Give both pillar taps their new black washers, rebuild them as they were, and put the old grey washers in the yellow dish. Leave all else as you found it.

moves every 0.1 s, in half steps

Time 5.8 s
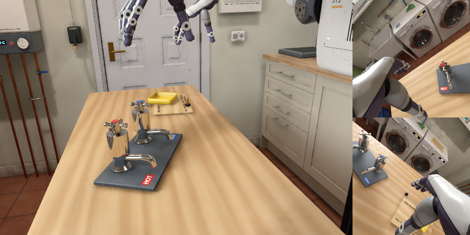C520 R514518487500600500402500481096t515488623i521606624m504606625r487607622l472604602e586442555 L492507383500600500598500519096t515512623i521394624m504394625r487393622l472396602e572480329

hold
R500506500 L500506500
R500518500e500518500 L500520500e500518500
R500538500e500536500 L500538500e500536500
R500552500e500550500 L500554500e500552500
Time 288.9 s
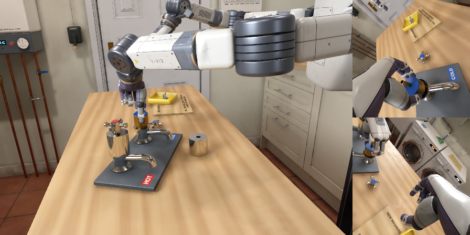C520 R481540505500600500415500448030t515515624i515577625m506544574r490540566l478539560e562508570 L471567439500600500509500400035t518478624i524428625m506428625r490457556l478458551e536512369

L500500500500560500500t497482495i499509498m500508497e476508558
L500500500498556501500t496480494i499509498m500509497
L498498501498544501500
L498498501498532501500
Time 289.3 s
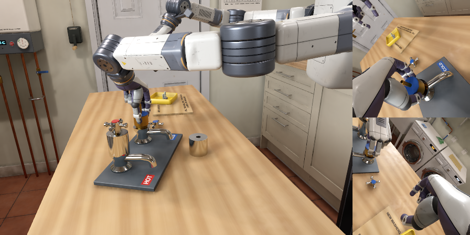C520 R481540505500600500415500448030t515515624i515577625m506544574r490540566l478539560e562508571 L471567439500600500474500403033t520477624i523429625m506429625r490457556l478458551e532513379

L500500500500496500500t493481495
hold
hold
hold
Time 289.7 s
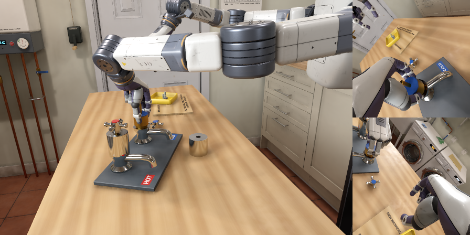C520 R481540505500600500415500448030t515515624i515577625m506544574r490540566l478539560e563508571 L471567439501600501476501403033t518477624i523429625m506428625r490457556l478458551e532514378

hold
Lt494485496i500507499m501508498
L498500501500498500500t498494499i500502500m500503500
Lt500501500i500499500m500499500
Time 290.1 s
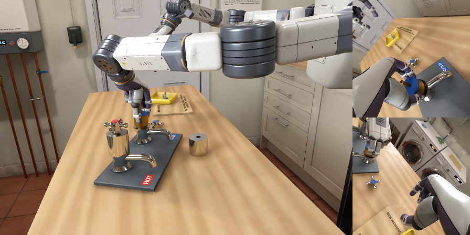C520 R481540505500600500415500448030t515515624i515577625m506544574r490540566l478539560e563508571 L471567439501600501476501403034t518478624i524429625m506428625r490457556l478458551e532514378

L498494501t500503500i499497500m500497500
L498474501498502501500t499504500i500495500m500495500
L500448500t498516500i500484500m500485500r500500503l500500502
L500428500500502500500t497521500i500481500m500482500r500502506l501502504e499460498
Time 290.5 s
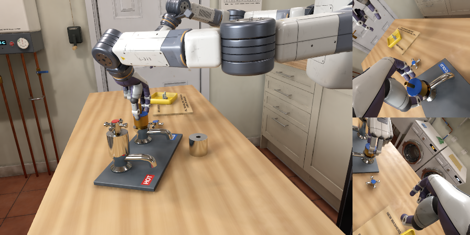C520 R481540505500600500415500448030t515515624i515577625m506544574r490540566l478539560e563508571 L471563440500600500476500403049t518485624i524422625m506421625r490457557l478458552e532512378

L505424496500498500500t498516500i500486500r500501504l501503506
L523440487499476498500t498506500r500502505l501502503
L547464479499450498500r500501504l500500503
L570492470500428500500r500502503l500500502
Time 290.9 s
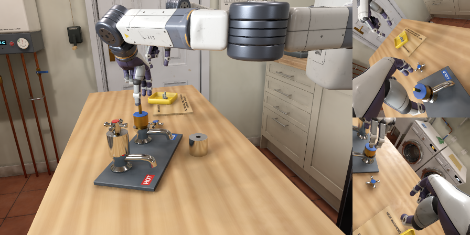C520 R481540505500600500415500448030t515515624i515577625m506544574r490540566l478539560e563508571 L475551438501600500490500400077t515500625i524408625m506408625r490459563l478460557e536505369

L583508464500418500500r500500502e586476369
L589520465500416500500r500500502e590468387
L585526470502418499500l501500501e581470411
L582532475502420499500
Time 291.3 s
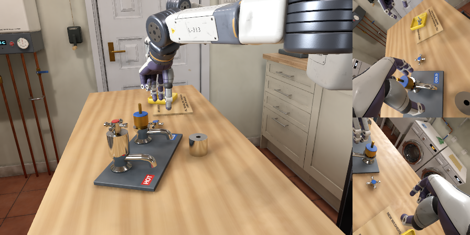C520 R481540505500600500415500448030t515515624i515577625m506544574r490540566l478539560e562508571 L490554431500600499543499410077t515500625i524408625m506407625r490460566l478460559e552501347

L579536475502422499500
L575548473502420499500e549530458
L571552474502418499500e535556471
L560558477500418500500e519568485
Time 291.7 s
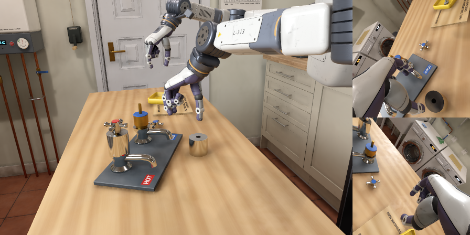C520 R481540505500600500415500448030t515515624i515577625m506544574r490540566l478539560e563507571 L505562426501600500583500444077t515499625i524408625m506407625r490460566l479460559e562504338

Re499502498 L544564482500422500500e499560506
L524556489500436500500
L512534496500464500500
L504516499500486500500
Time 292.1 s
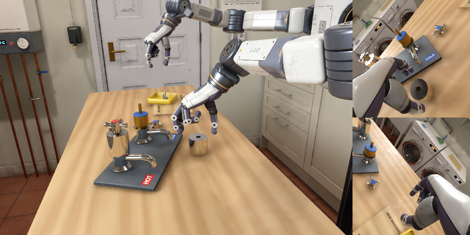C520 R481540505500600500415500448030t515515624i515577625m506544574r490540566l478539560e563508571 L512573423500600501598500482077t515499625i524408625m506407625r490460566l479460559e561513339

hold
hold
hold
hold
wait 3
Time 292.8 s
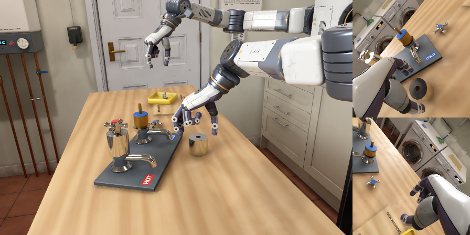C520 R481540505500600500415500448030t515515624i515577625m506544574r490540566l478539560e563508571 L512573423500600501599500483077t515499625i524408625m506407625r490460566l479460559e561513339

L502508499t500496500i500505500m500505500
L503518500
L503530500i500505500m500505500
L501536502t500496500i500505500m500505500
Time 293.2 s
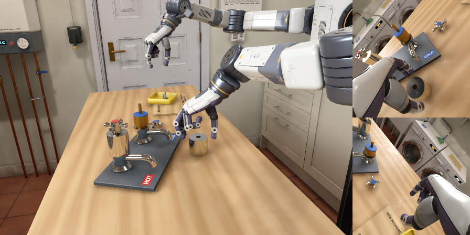C520 R481540505500600500415500448030t515515624i515577625m506544574r490540566l478539560e563508571 L512577423500600501599500483068t515496625i524413625m506413625r490460566l479460559e561515339

L500532500i500505500m500505500
L500522500498500501500t500497500i500505500m501505500
L500510500t500497500i500505500m501505500
Lt500496500i500505500m500505500
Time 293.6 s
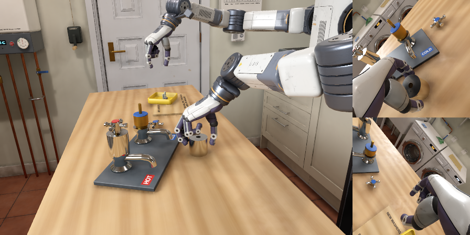C520 R481540505500600500415500448030t515515624i515577625m506544574r490540566l478539560e563508571 L512580423500600500599500483057t515492625i524420625m507419625r490460566l479460559e560517340

Lt500496500i500505500m500505500
Lt500496500i500505500m500505500
Lt500496500i500505500m500505500
Lt500496500i500505500m500505500
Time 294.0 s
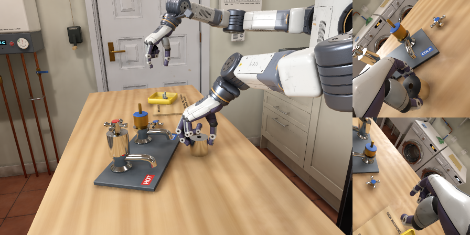C520 R481540505500600500415500448030t515515624i515577625m506544574r490540566l478539560e563508571 L512580423500600500599500483048t515488625i524425625m506425625r490460566l479460559e560517340

Lt500501500i500499500m500502500
Lt500494499i500502499m500502499r500500499
Lt501488498i499504499m500504498r500500497l500500498
Lt501484498i499507499m500506498
Lr500500497l501500497
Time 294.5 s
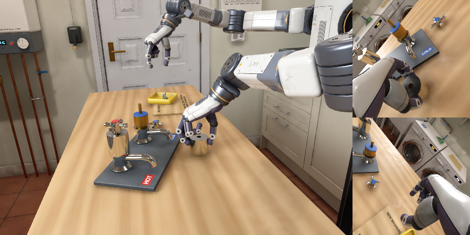C520 R481540505500600500415500448030t515515624i515577625m506544574r490540566l478539560e563508571 L512580423500600500599500483046t515486624i524425625m506426625r490460564l479460558e560517340

L500494500t501485498i499509499m500508498r500500497
L500484500r500500497l501499498
L490456503r500500497l500500498
L471422512500502500500
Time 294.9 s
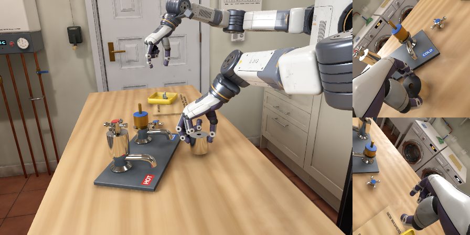C520 R481540505500600500415500448030t515515624i515577625m506544574r490540566l478539560e563508571 L512577423500600500599500483045t515486624i523426625m507426625r490460561l479460555e560516340

L446398521500504500500t500485498r500499497l500500498
L423392531e457454533
L405398537500504500500e447454546
L397406540500504500500r500499498l500499498
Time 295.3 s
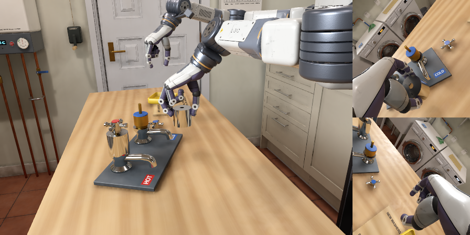C520 R481540505500600500415500448030t515515624i515577625m506544574r490540566l478539560e563507571 L498558428500600500598500481045t515487624i523426625m507426625r490459558l479460553e553508345

L391416542500506500500
L387426543
L397454540500504500500r499499499l500499499
L419490532
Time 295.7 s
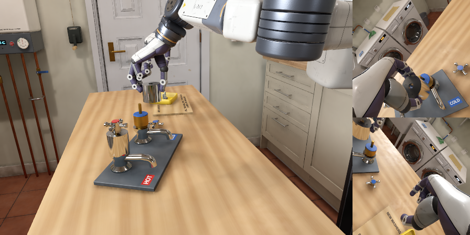C520 R481540505500600500415500448030t515515624i515577625m506544574r490540566l478539560e563507571 L478544437501600500598499478045t515487624i523426625m507426625r490458556l478459551e542503358

L447524520
L474546509e491512514
L494552502
L502542499
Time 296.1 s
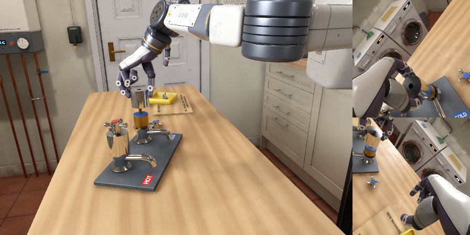C520 R481540505500600500415500448030t515515624i515577625m506544574r490540566l478539560e563508571 L471550439501600500597499477045t515487624i523426625m507426625r490458556l478458551e539505363

L502528499
hold
hold
hold
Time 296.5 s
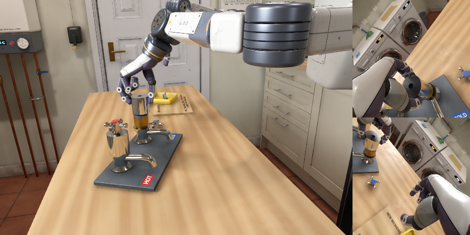C520 R481540505500600500415500448030t515515624i515577625m506544574r490540566l478539560e563507571 L471554439500600500597500478045t515487624i523426625m507426625r490458556l478458551e539507363

L500500500500502500500
hold
hold
hold
L498500501504500502500
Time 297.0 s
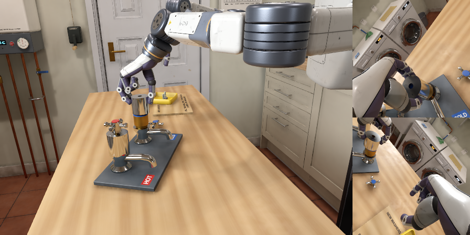C520 R481540505500600500415500448030t515515624i515577625m506544574r490540566l478539560e563507571 L471554439500600500597500477045t515487624i523426625m507426625r490458556l478458551e539507363

L497504502507500502500
L497508500
L499510498503500500500
L500512500
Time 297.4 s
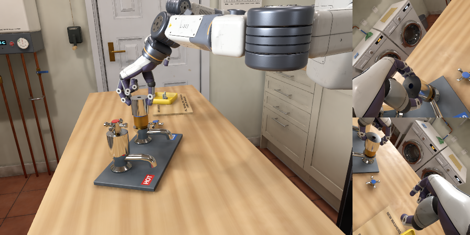C520 R481540505500600500415500448030t515515624i515577625m506544574r490540566l478539560e563507571 L470555439499600503597501477045t515487624i523426625m507426625r490458556l478458551e540508362

L500514500
L500514500
L500512500
L500512500
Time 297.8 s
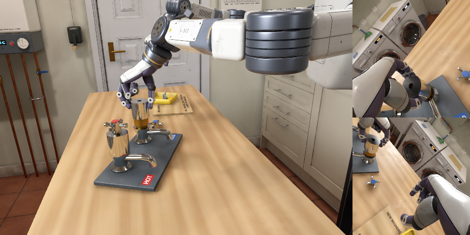C520 R481540505500600500415500448030t515515624i515577625m506544574r490540566l478539560e563507571 L470558439499600503597501477045t515487624i523426625m507426625r490458556l478458551e540509362

L500512500
L500512500
L500512500
L500512500
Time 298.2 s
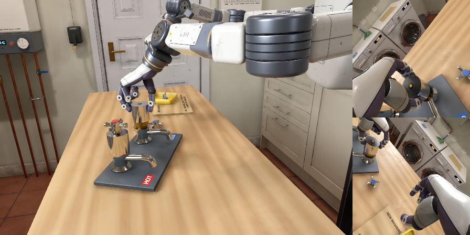C520 R481540505500600500415500448030t515515624i515577625m506544574r490540566l478539560e563507571 L470560439499600503597501477045t515487624i523426625m507426625r490458556l478458551e540510362

L500512500
L500512500
L500512500
L500512500
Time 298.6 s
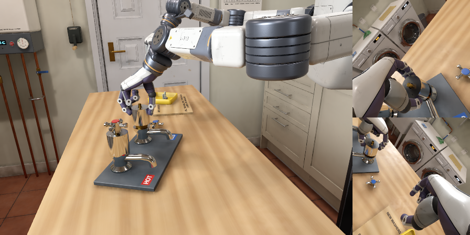C520 R481540505500600500415500448030t515515624i515577625m506544574r490540566l478539560e563507571 L470563439499600503597501477045t515487624i523426625m507426625r490458556l478458551e540512362

L501512502
L501512502
L500510500
L500508500
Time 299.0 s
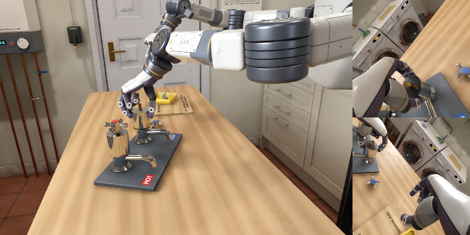C520 R481540505500600500415500448030t515515624i515577625m506544574r490540566l478539560e563507571 L470565440499600503597501477045t515487624i523426625m507426625r490458556l478458551e540513362

hold
hold
R498520481 L500500500500498500500t501489499i500506499m499505499r500499500
R496544458 L500500500500496500500t500496500i500502500m500502500r500499500
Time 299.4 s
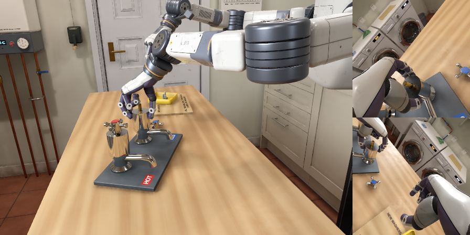C520 R481542503500600500415500448030t515515624i515577625m506544574r490540566l478539560e562508570 L470566440499600503597501477046t515487624i524426625m506426625r490457556l478458551e540513362

R495572434 Lt500501500i500499500m500499500r500501500
R494586419 L500496500t500503500i500497500m500497500r500501500
R494596409 L500476500500502500500t500505500i500495500m500495500e500482497
R494596409500498500500 L500452500t500515500i500482500m500482500r500501504l500502504
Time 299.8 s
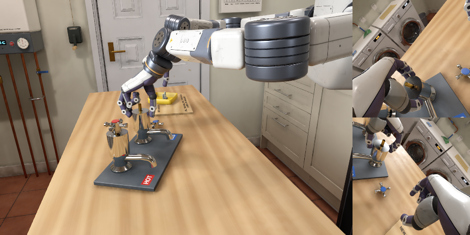C520 R479558488500600500415500448030t515515624i515577625m506544574r490540566l478539560e557515562 L470563440499600503597502478055t515491624i524421626m506421625r490458556l478458551e540512362

R495596411 L499434498500502500500t500511500i500484500m500484500l500501503
R494592416e476540435 L501430494500502500500t500505500r500501507l501502505
R496578428e481532442 L497436472500510500500l501501503
R496558445 L492448443500518500500r500500504
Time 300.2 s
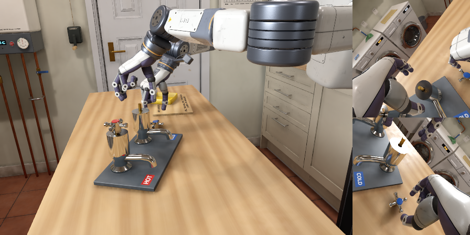C520 R478575473501600500415501447030t515515624i515577625m506544574r490540566l478539560e552523550 L470550437499600503596502474077t515500624i524407626m506407625r490460563l478461556e541506361

R499534468 L486460405497526500500r500500502l500500502
R499514486 L483468382497532500500r500500502
L481474369498536501500l500500502
L481478366498536501500
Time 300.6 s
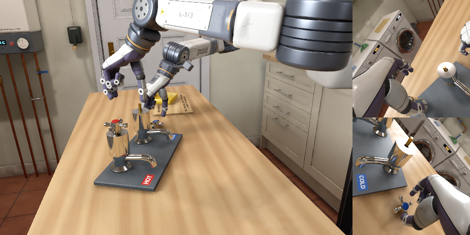C520 R478578470500600500415500447030t515515624i515577625m506544574r490540566l478539560e551525546 L466544414500600502589501454077t515499624i524407626m506407625r490460566l478461558e549505350

L481482366498536501500l501500501
L481484366497536500500l501500501
L480486365497536500500
L480488372497536500500
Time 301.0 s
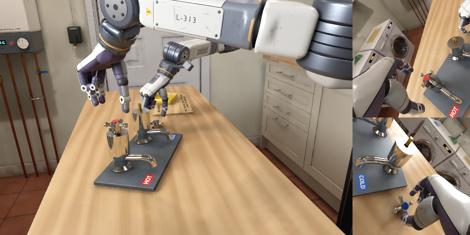C520 R478578470500600500415500447030t515515624i515577625m506544574r490540566l478539560e551525547 L463541388500600501576500435077t515499624i524407626m506407625r490460566l479461559e555507344

L485492391498532501500
L487492417498524501500
L492496453498514501500
hold
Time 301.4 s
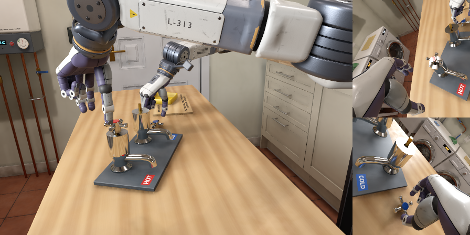C520 R478578470500600500415500447030t515515624i515577625m506544574r490540566l478539560e551525547 L461540374500600501566501425077t515499624i524407626m506407625r490460566l479461559e553507345

hold
hold
R500510503500496500500t500505500i500496500
R500520503500492500500 L500500500
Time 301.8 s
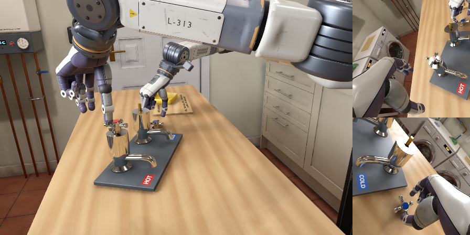C520 R478579470500600500416500446027t515518624i515575625m506544574r490540566l478539560e551525547 L461540374500600500566501424077t515499624i524407626m506407625r490460566l479461559e553507345

R500532503500492500500i500496500
R500536503t500504500i500496500
R500534500i500496500
R500522500t500503500i500496500
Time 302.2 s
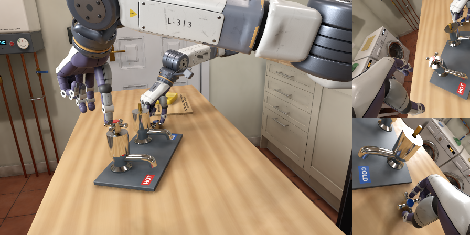C520 R478585470500600500418500443020t515522624i515571625m506544574r490540566l478539560e552529546 L461540374500600500566500425077t515499624i524407626m506407625r490460566l479461559e553507345

R500512500t500503500i500496500
R500504500t500504500i500496500 Le500486500
Ri500496500
Rt500504500i500496500
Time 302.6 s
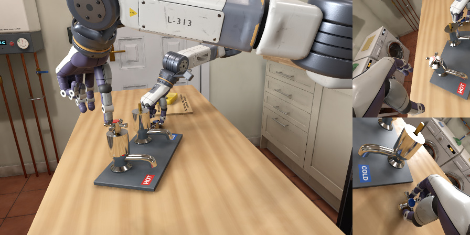C520 R478586470500600500418500443014t515526624i516566625m506544574r490540566l478539560e552530546 L460540374500600500566500425077t515499624i524407626m506407625r490460566l479461559e553506345

Rt500504500i500496500
Rt500504500i500496500
Rt500504500i500496500
Rt500502499i500498499
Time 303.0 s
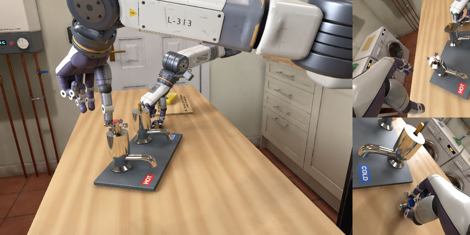C520 R478586470500600500418500443009t515529625i515563626m506544574r490540566l478539560e552530546 L461540374500600500566500425077t515499624i524407626m506407625r490460566l479461559e553506345

Rt501508498i501492498m500500498r500500499l501501498
Rt501514496i502486495m500500497r500500497
Rt501516495i502484494m500500497l501500497
R500494500t501517495i502484495m500500497r500500497l500500497
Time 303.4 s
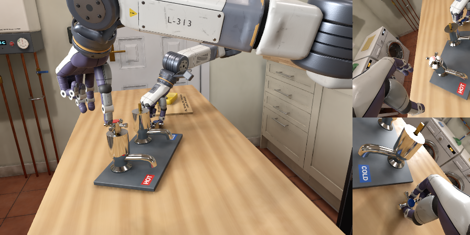C520 R478586470500600500418500443007t515530624i515561625m506544571r490540563l479539557e552530546 L460540374500600500566500425077t515499624i524407626m506407625r490460566l479461559e553506345

R500482500m500500497r500500497
R500450493t501511497i502490497m500500497r500500497l501500498
R495410481500502500500t501507498i501494498m500500497r500500497l501501498e485450494
R490380457i501493498m500500497l500501498e477434473
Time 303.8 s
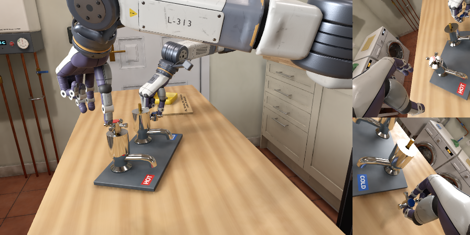C520 R477574468500600500417500444008t515530624i516562625m507544567r490540560l479540554e551525546 L460540374500600500566500425077t515499624i524407626m506407625r490460566l479461559e553506345

R486370432500504500500t501509497i501491497m500500497r500501497l500500498e470430445
R481378409t501511497i502489496m500500497l500500498e470434417
R475390394500504500500t501513497i502487496m500500497l500501498
R476418393t501515496i502486496m500501498r499501499
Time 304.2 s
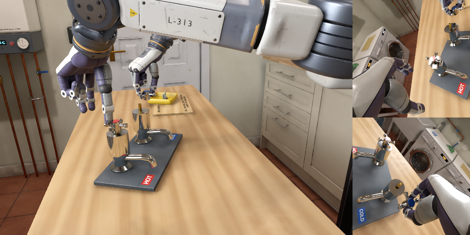C520 R473552451500600500416500446008t515530624i515562625m507544564r490541557l479541551e546512532 L461540374500600500566500425077t515499624i524407626m506407625r490460566l479461559e553507345

R479454406501504502500t501517495i502485495
R486492435t501516495i503484494r500502499
R493514468l500501500
R497522492e499486496
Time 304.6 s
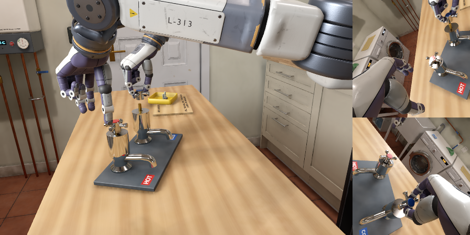C520 R471550439500600500415500447007t515531624i516561625m507545563r490543556l478542551e544509516 L461540374500600500566501425077t515499624i524407626m506407625r490460566l479461559e553507345

hold
hold
hold
hold
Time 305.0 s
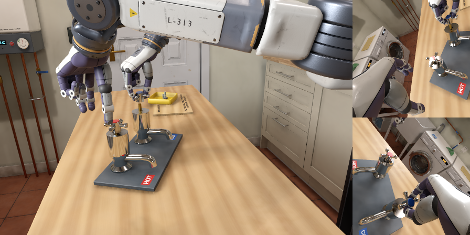C520 R471551439500600500415500447007t515531624i516561625m507545563r490543556l478542551e544507516 L461540374500600500566500425077t515499624i524407626m506407625r490460566l479461559e553507345

hold
R500502503
R498506504
R498510504
R498510501
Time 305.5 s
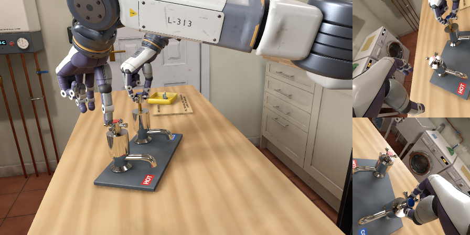C520 R471552440500600500415500447007t515531624i516561625m507545563r490543556l478542551e544508517 L461540374500600500566500425077t515499624i524407626m506407625r490460566l479461559e553507345

R500512500
R500512500
R502512499
R502512499
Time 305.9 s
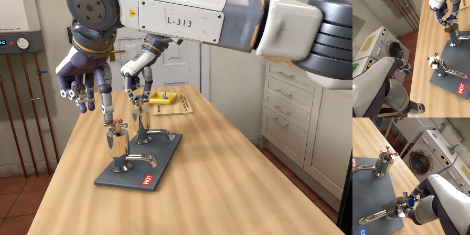C520 R470554440500600500415500447007t514531624i516562625m507545563r490543556l478542551e544509517 L460540374500600500566500425077t515499624i524407626m506407625r490460566l479461559e553507345

R502512499t503516495i502485495r499501500
R500512500
R500512500
R500510500
